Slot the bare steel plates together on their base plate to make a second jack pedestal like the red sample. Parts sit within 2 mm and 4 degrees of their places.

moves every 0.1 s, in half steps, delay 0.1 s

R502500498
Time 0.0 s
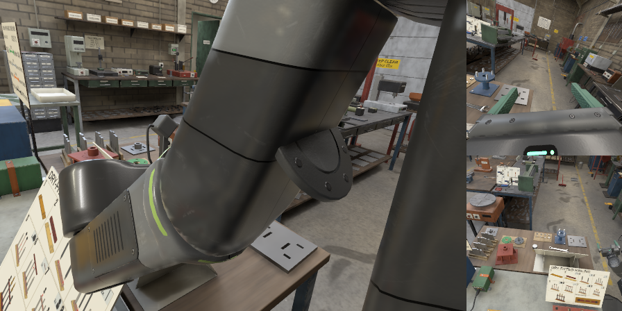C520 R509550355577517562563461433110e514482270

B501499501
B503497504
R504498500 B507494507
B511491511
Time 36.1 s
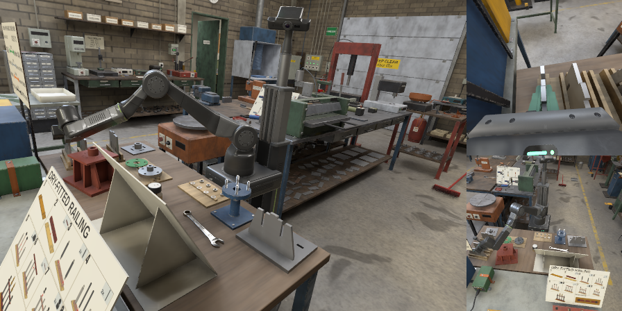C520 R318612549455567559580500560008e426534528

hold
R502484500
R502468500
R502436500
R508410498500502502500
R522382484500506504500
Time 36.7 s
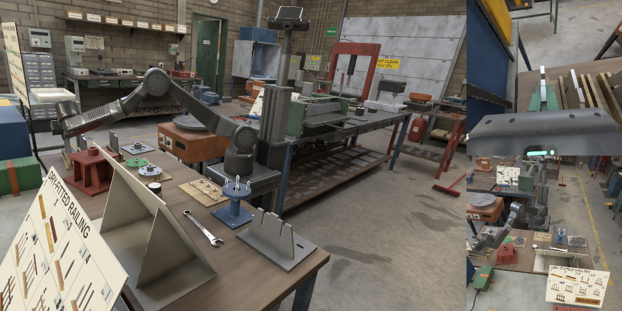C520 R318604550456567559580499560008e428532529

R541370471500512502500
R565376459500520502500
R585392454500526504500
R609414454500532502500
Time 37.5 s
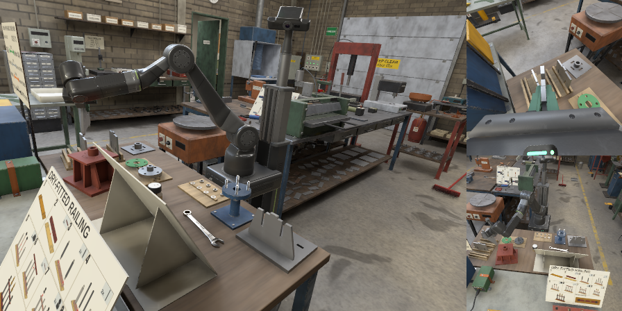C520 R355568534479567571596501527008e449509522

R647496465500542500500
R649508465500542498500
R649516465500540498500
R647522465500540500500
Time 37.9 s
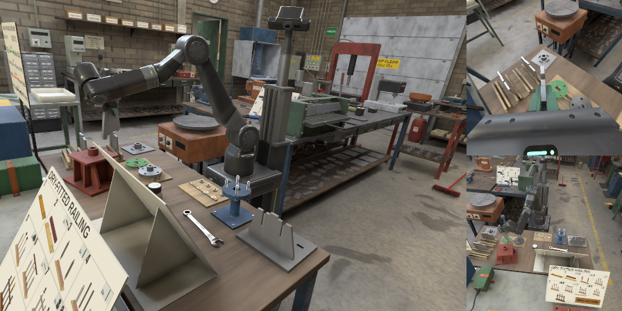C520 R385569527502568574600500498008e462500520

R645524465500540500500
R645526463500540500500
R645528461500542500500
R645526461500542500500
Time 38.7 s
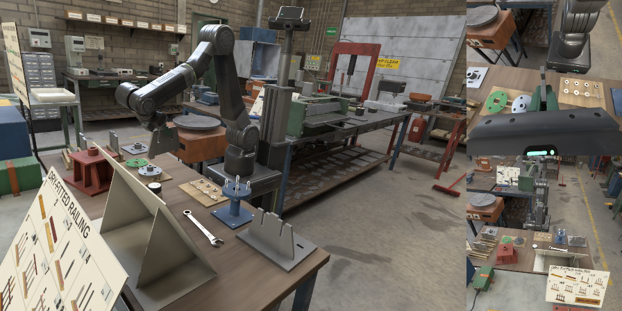C520 R446580510542569559581500442008e484490519

R639490443500544500500
R637478439500546498500
R633468434500546498500
R627462430502546498500
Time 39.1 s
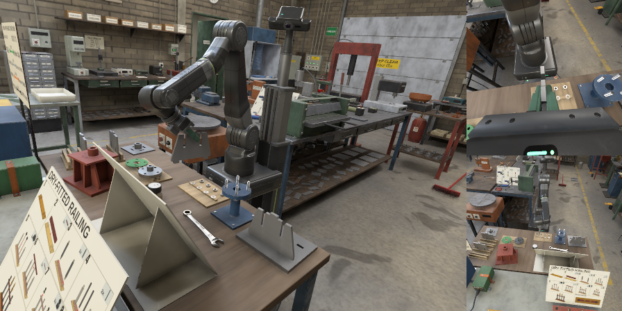C520 R475578497559569542559500419008e495485524

R623458426502546498500
R621458422500546496500
R620458420500544498500
R618464414500544498500
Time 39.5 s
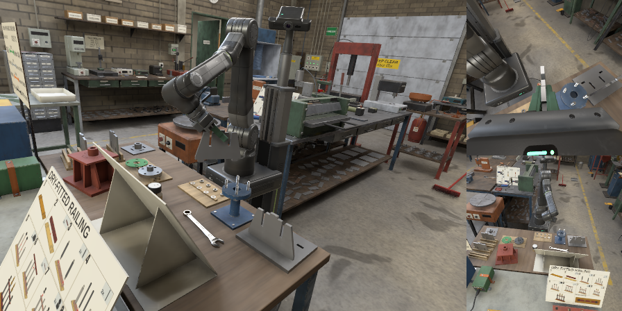C520 R502571481570568521529500404008e506481532

R614472410500546498500
R612478406500546498500
R610484404500546498500
R608490402500548498500
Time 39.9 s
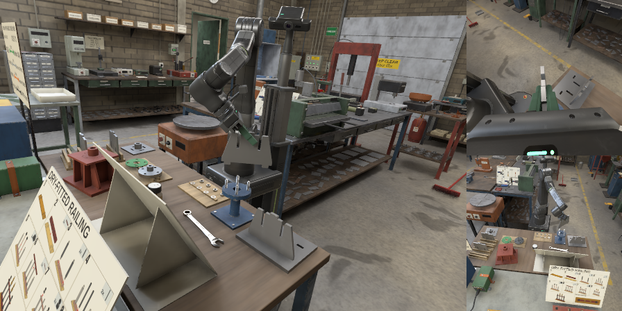C520 R526566461574568498497500400008e513480538

R604498402500548498500
R596514408498550496500
R584534418498550496500
R559566435500550498500
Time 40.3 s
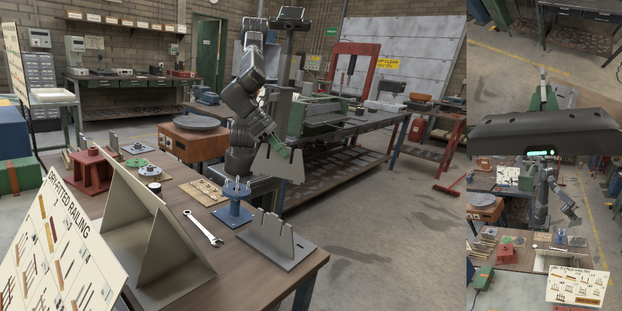C520 R548569441569566471463499407008e517480537

R535594451502550498500
R513610468502544500500
R500610482504534502500
R496594494504522500500
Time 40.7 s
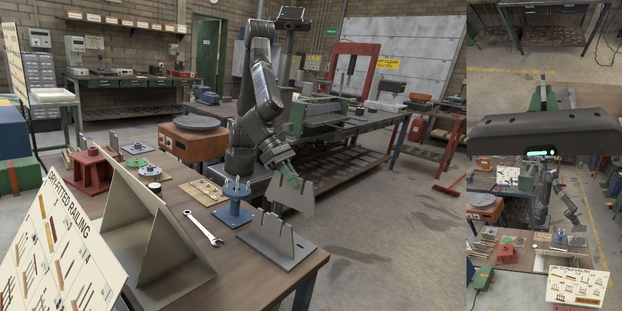C520 R555590430556566450435499424008e521482527

R496576500502512500500
R494550504
R496530506
R498510504
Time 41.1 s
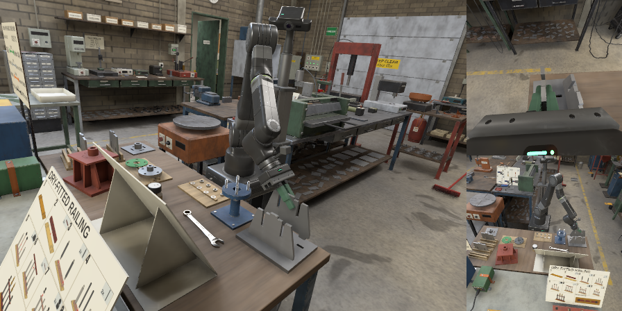C520 R554604430552567447429500430008e522486514

hold
hold
R498496504
R498498504
R500508506496500504500
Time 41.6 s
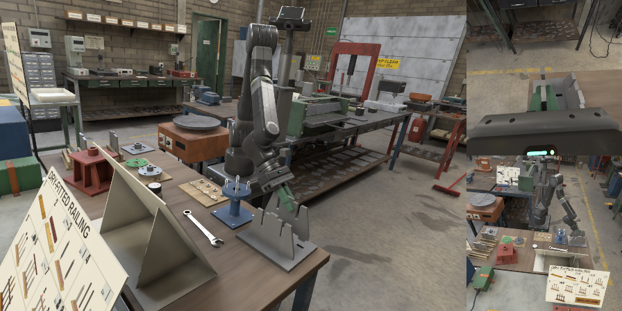C520 R554606430552567447429500430008e522487512

R502518508492500508500
R502520508
R498516506
R496508504
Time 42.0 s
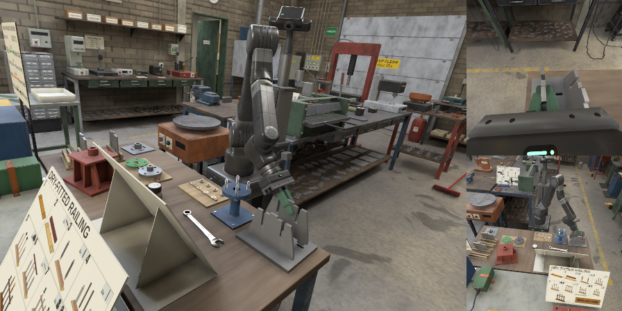C520 R555610430550567445429495430008e523488510

R498502504
R502498504
R504498506
R504498508
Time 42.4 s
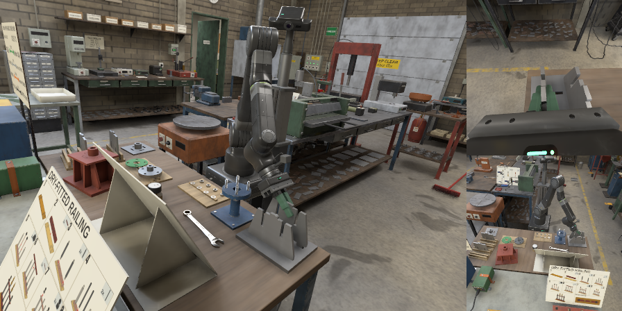C520 R555611430550567445429495430008e522489508

R504498508
R502498506502500498500
R498502504504500496500
R496504502506500494500
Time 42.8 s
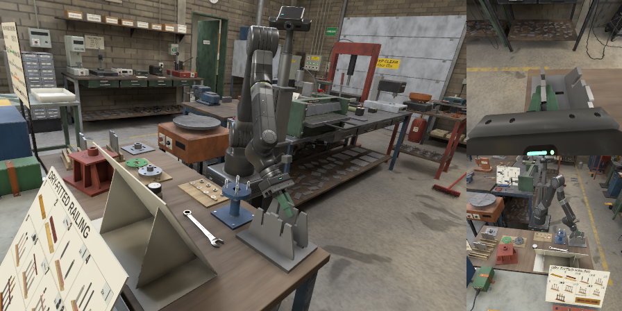C520 R555612431549567445429494430008e523489508

R494504500506500492500
R494502500504500494500
R496502502
hold
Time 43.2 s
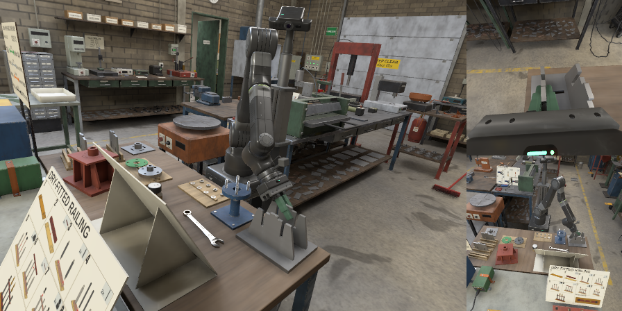C520 R554614430552567447429500430008e522490505

hold
hold
hold
R500500502502500500518
hold
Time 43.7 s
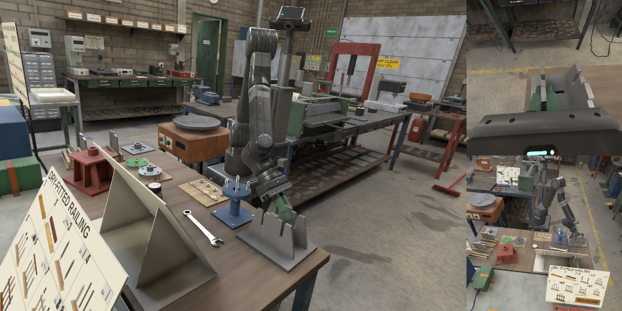C520 R554614430552567447429500430008e522491505

hold
hold
hold
hold
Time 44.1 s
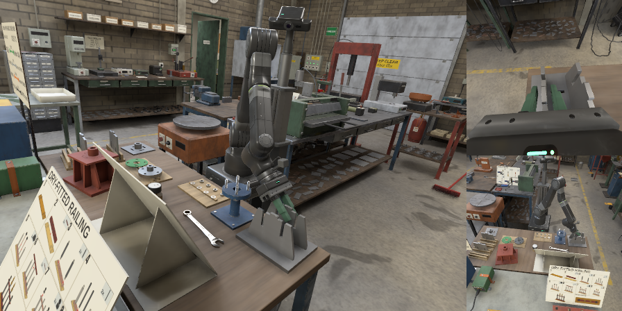C520 R554614430552567447429500430026e522491504

hold
hold
R496500504
hold
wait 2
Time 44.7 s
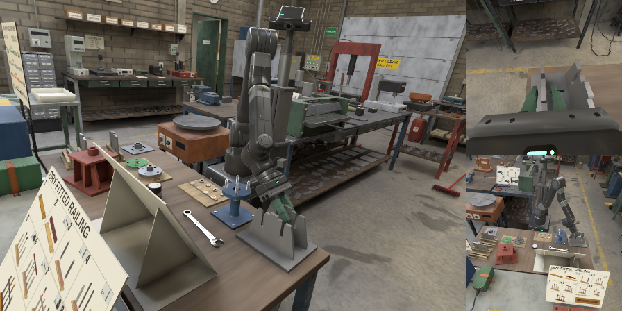C520 R554614430552567448429500430026e522491504

R498486502
R498470502
R498444502498502500500
R490426502498504500500
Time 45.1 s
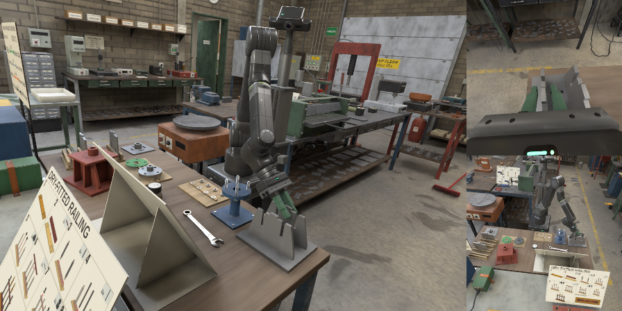C520 R554610430552567448429500430026e522489507

R454420505500516500500
R416426506500530500500
R392446508498540498500
R382468508496544498500
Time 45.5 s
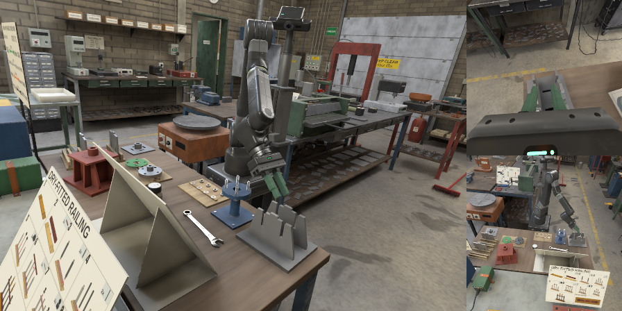C520 R541594431544566440419500441026e520483524

R378484512498544500500
R378490516498544500500
R380496520496546498500
R382500524496546498500
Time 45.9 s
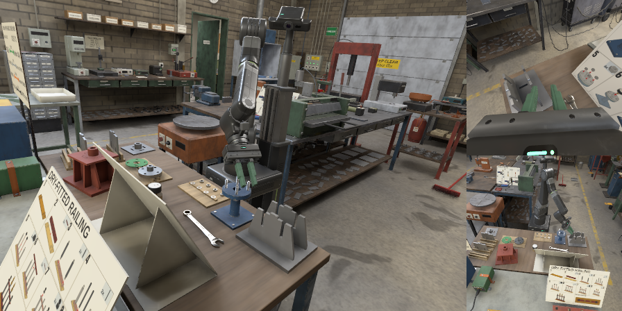C520 R516590433524565427405500470026e516480535

R383506532498544500500
R387512538500544500500
R395518546500546500500
R401522554500546500500
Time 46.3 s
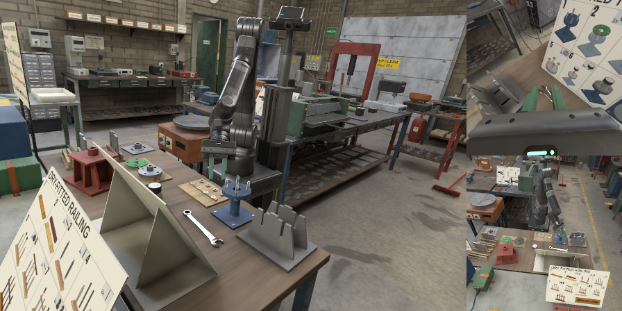C520 R492592440500563423400502502026e513479539

R407524562502546500500
R411524566504546498500
R415522566504544498500
R417522568504544500500
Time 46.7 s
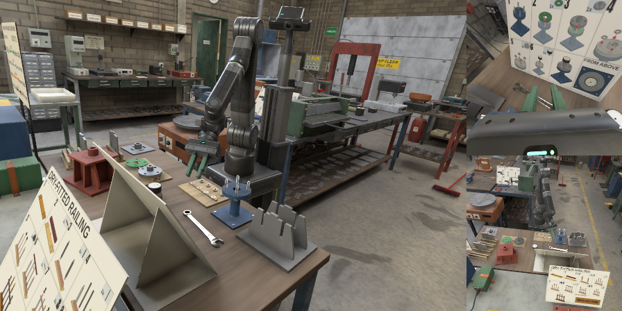C520 R472596453475564428406503534026e512479541

R419520570504546500500
R421516571504546500500
R423514573504546498500
R425512573506544498500
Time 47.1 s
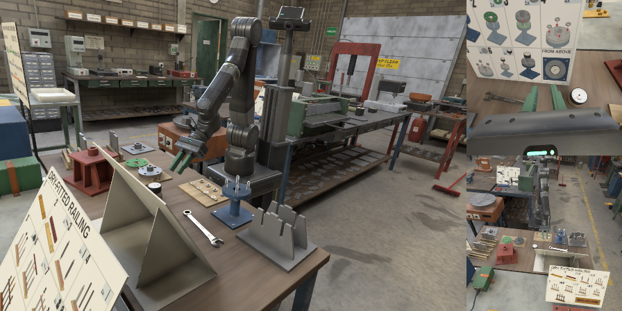C520 R455599468454566440422502562026e510479542

R427506573506544498500
R427502573504544498500
R429498575502544498500
R429496575502544498500
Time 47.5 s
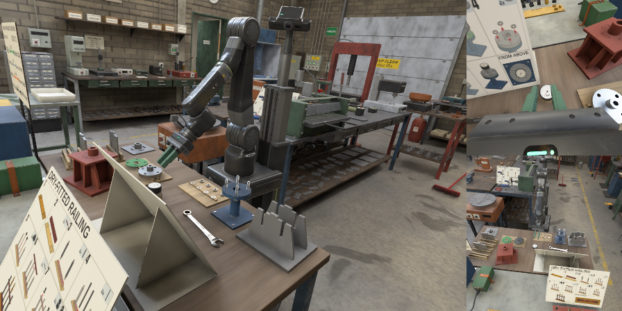C520 R439601483439568460446501584026e507479544

R429494575502544498500
R427492575502544500500
R429488577502546500500
R429486577502546498500
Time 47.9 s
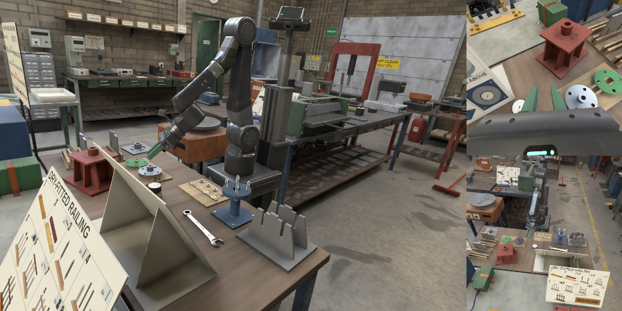C520 R424600499430570482476501597026e504480545

R429484579502544498500
R429482579502544500500
R428480581500544500500
R428478581500544498500
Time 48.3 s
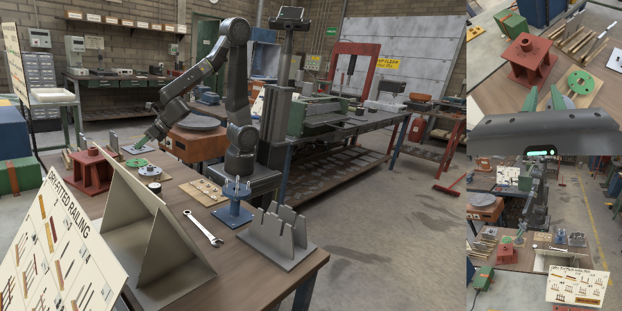C520 R408596516430571506509500600026e499480545

R428478583500544498500
R430478585502544500500
R430478587502544500500
R428478587500544500500
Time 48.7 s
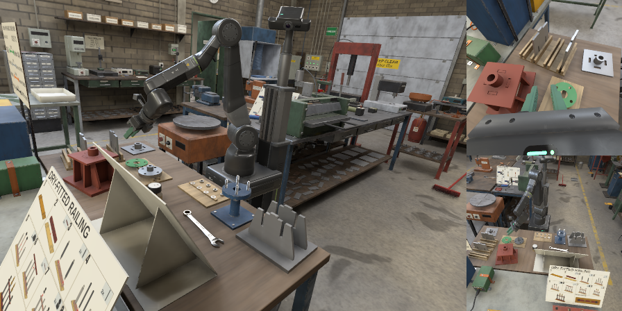C520 R393592534436572528540500592026e491482546

R428482589500544500500
R428486593500544500500
R430496593500542500500
R434506587500536500500
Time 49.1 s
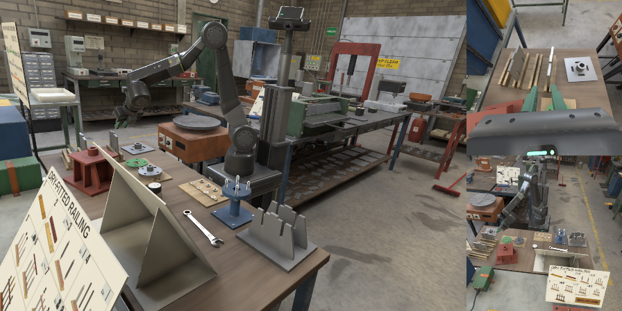C520 R377589554450573546568500574026e479486548

R445518571502526500500
R459524553502516502500
R477522534500508502500
R490514518
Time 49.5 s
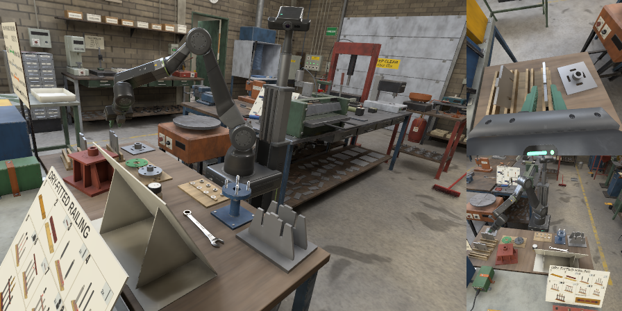C520 R366593568459573554579500561026e465492551

R498506508
hold
hold
hold
hold
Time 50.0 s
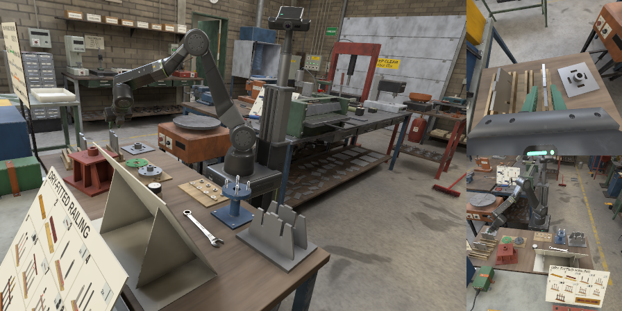C520 R365595570459573554580500561026e462494552

hold
R506498496
hold
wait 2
R498506504
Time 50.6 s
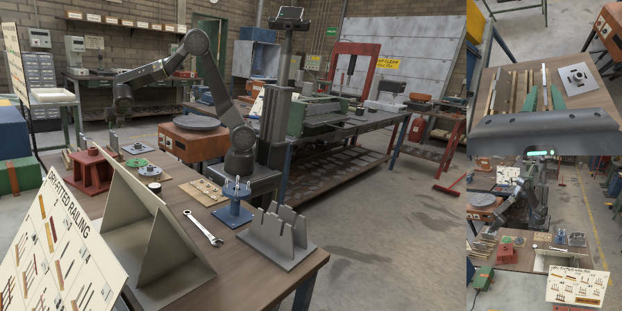C520 R365595569458573554579500561026e462493552

R494520512500502500500
R486538524
R477552534
R477554534
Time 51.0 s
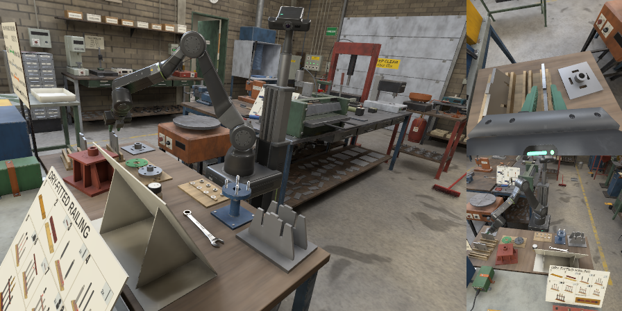C520 R363601573459573555580500560026e458496553

R479546528
R488532520
R494520514
hold
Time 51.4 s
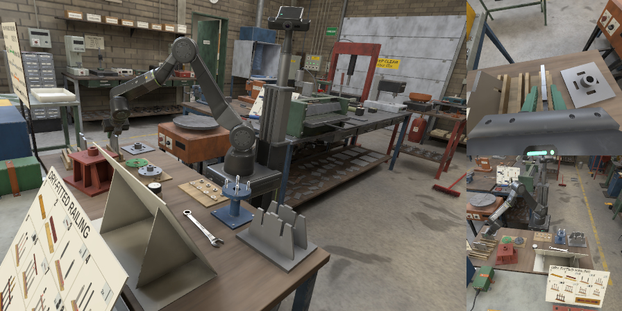C520 R358610579459573555580500560026e450502555

hold
R502498500502500500474
R502498500
hold
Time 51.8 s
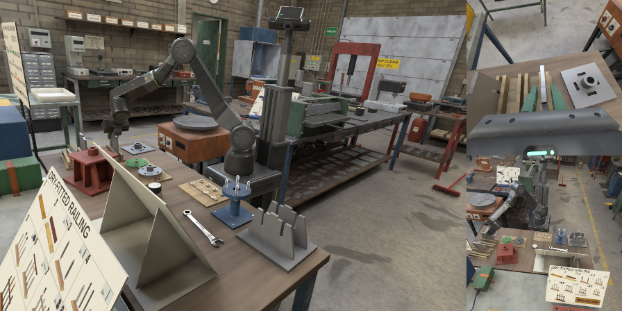C520 R358611579459573555580499560026e449502556

hold
hold
hold
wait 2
R504486500
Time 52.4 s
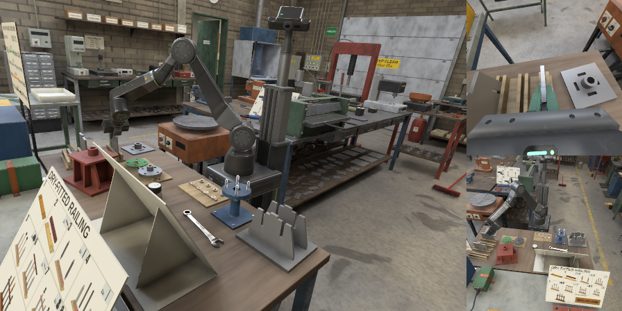C520 R358611579459573555580500560008e449502556

R504470500
R502440500500500502500
R506418496
R520402478500496502500
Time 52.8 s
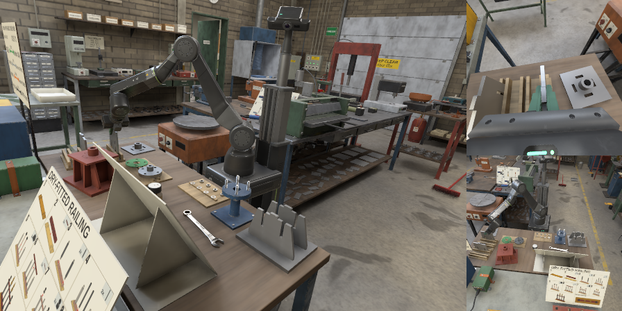C520 R358604579459573555580500560008e452500556

R537400459500490500500
R555416439500486500500
R567438429500482500500
R576454419500480502500
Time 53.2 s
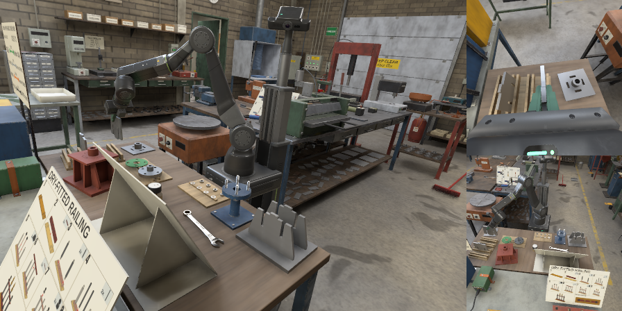C520 R367586569455573552575500566008e468490554

R580464417500480502500
R582472416500480500500
R582476416500480500500
R584478416500478500500
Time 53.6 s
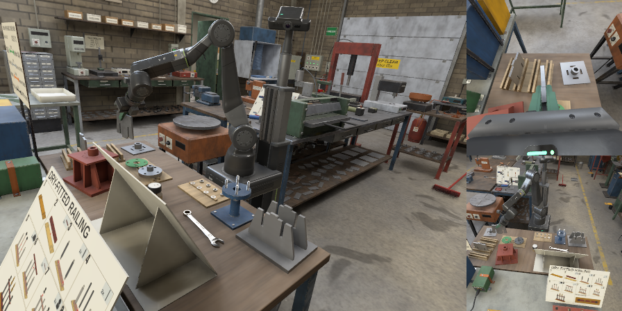C520 R383579552447573544564500577008e486483550

R586480416500478500500
R586482416500478500500
R586484416500478500500
R586486418500478500500
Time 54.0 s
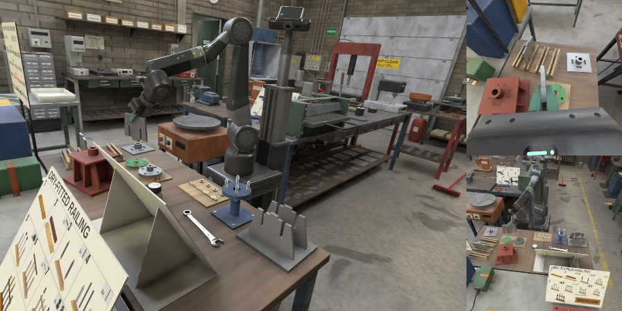C520 R401576534441573535551500586008e502480549

R586486418500478500500
R588486418500476500500
R588486418500476500500
R588486420500476500500
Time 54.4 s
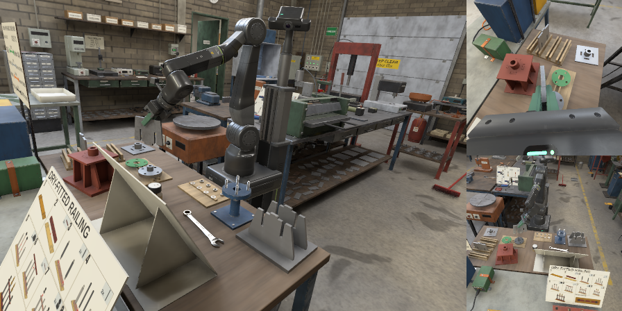C520 R419573516436573525536500593008e514478553

R588488420500476500500
R590488420500474500500
R590488420498474500500
R591488422498474500500
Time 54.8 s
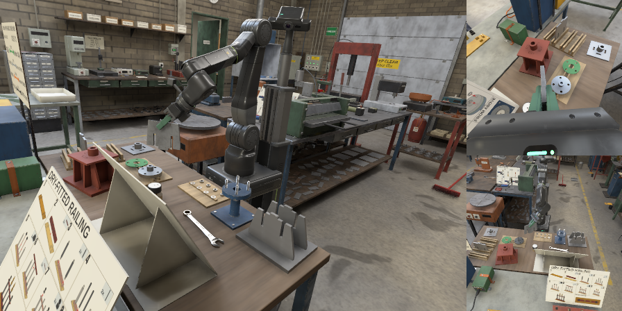C520 R438571499432572513518499598008e521478558

R591488422500476500500
R591488422500474500500
R591488422500474498500
R593488424500474498500
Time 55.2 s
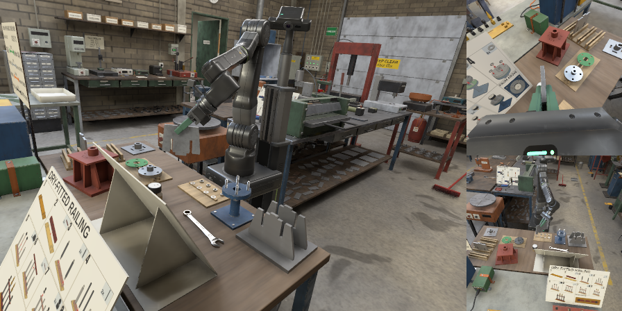C520 R458569483431573500499500600008e520479561

R593488424500474500500
R595490424498474500500
R595492424498476500500
R595492426500476500500
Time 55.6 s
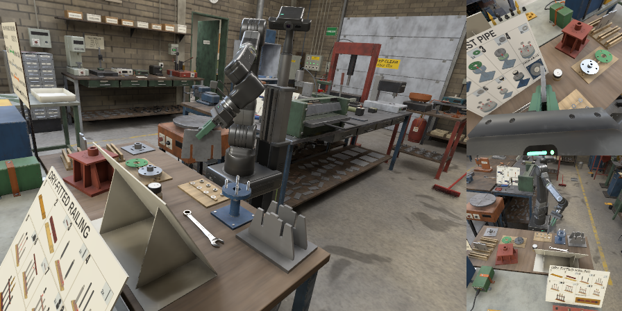C520 R478567466433573487481500598008e518478557

R597494426500474500500
R599494428500474500500
R599496430500476500500
R599498430500476500500
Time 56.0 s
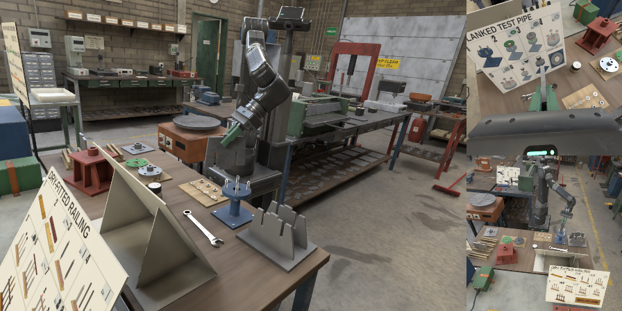C520 R498566451436573475463499593008e518479548

R599500430500476500500
R601502432498474498500
R601504432498474498500
R599508434500476500500
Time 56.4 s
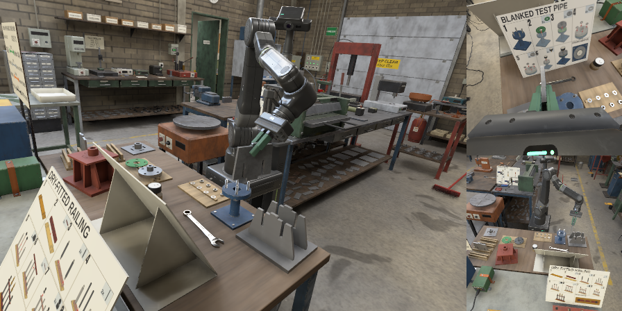C520 R520567436442573464447500585008e522480536

R599516436500478500500
R595526440498478500500
R585536446498480500500
R563546461500484500500
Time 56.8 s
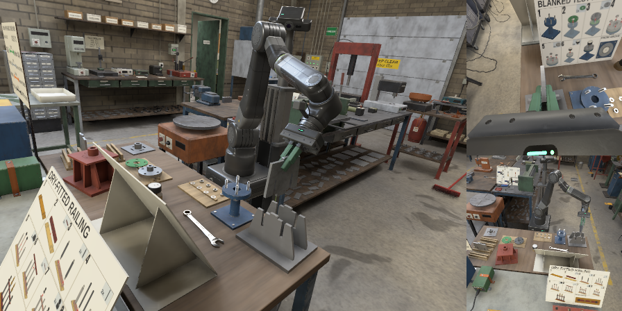C520 R540572423448573455434500575008e529484523

R540548477500490500500
R518538488
R506524498
R500510502
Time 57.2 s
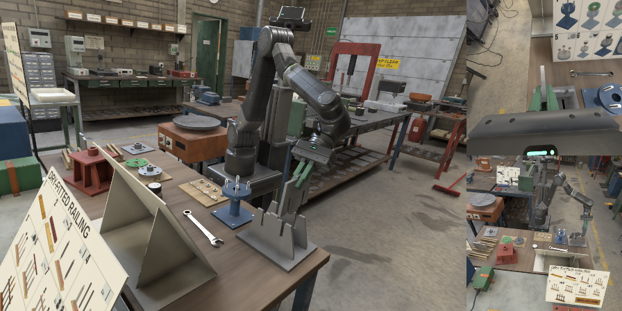C520 R548582417451573452430500571008e535488514

hold
hold
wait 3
R496496504
R496496506
